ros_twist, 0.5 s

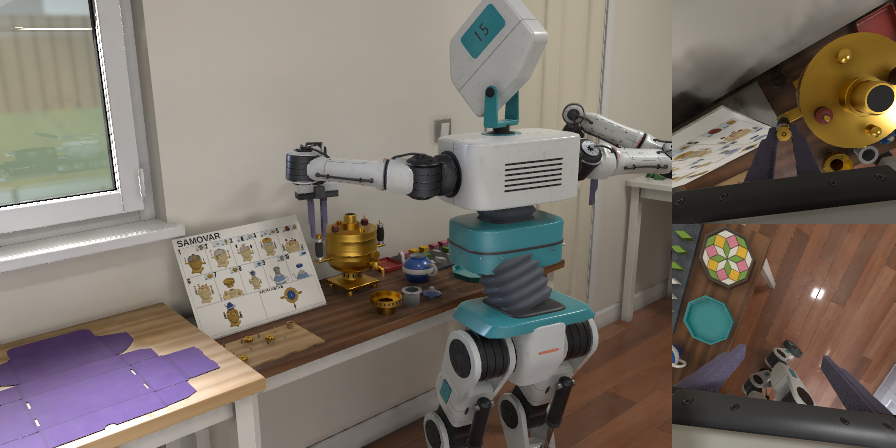R 221 -360 299, 0 0 -100, -85 -53 0, 128. L 514 359 211, 0 0 -100, -7 -100 0, 23. Base. Camera -1276 957 730, 91 -33 -25, -35 -93 -4

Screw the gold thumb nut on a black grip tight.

right_twist: {linear: {x: 0.000, y: 0.000, z: 0.000}, angular: {x: 0.00, y: 0.00, z: 0.00}}
right_gripper: {position: 0.128}
left_twist: {linear: {x: 0.000, y: 0.000, z: 0.000}, angular: {x: 0.00, y: 0.00, z: -0.03}}
left_gripper: {position: 0.034}
cmd_vel: {linear: {x: 0.000, y: 0.000}, angular: {z: 0.000}}
